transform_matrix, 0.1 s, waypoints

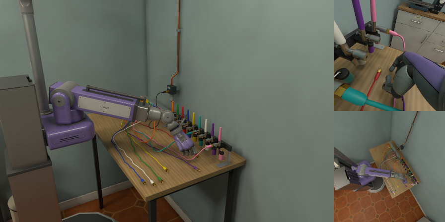R 561 -372 34, 43 12 -89, -6 -99 -16, 1, tips 18 33 104, 18 62 105, 6 36 86, -8 31 78, -18 32 70. Base. Camera -190 -1332 742, 49 79 -36, 85 -53 0
matrix: 0.900 -0.056 0.433 0.561 -0.117 -0.986 0.116 -0.372 0.421 -0.155 -0.894 0.034; gripper: 0.001; thumb: 0.018 0.033 0.104; index: 0.018 0.062 0.105; middle: 0.006 0.036 0.086; ring: -0.008 0.031 0.078; little: -0.018 0.032 0.070
base: 0.000 0.000 0.000

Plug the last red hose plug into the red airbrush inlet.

matrix: 0.900 -0.059 0.432 0.569 -0.121 -0.986 0.117 -0.371 0.419 -0.157 -0.894 0.033; gripper: 0.000; index: 0.018 0.062 0.104; little: -0.018 0.032 0.071
